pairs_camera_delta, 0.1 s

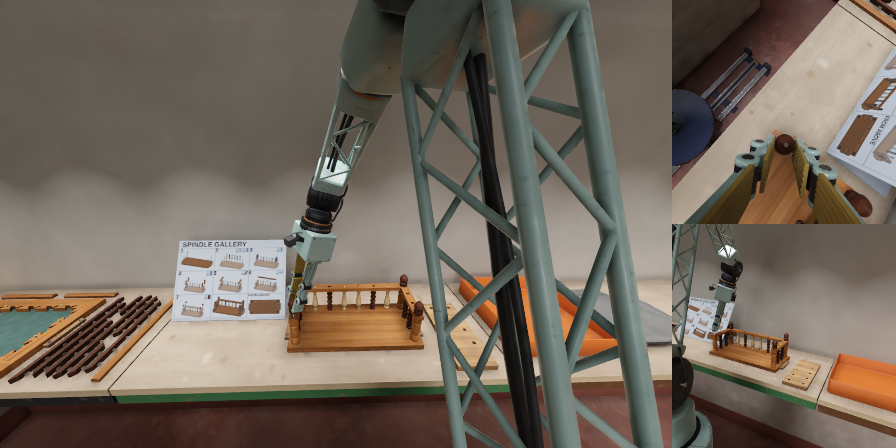R -122 234 684, -27 93 24, -52 -35 78, 27. Base. Head -21 20. Camera 1482, 0 -94 -34

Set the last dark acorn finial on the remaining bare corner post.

position x=+1 y=+7 z=+2 rotation rx=-0.1 ry=+0.0 rz=-0.2 grip=-27 | base forward=+0 left=+0 turn_left=+0.0
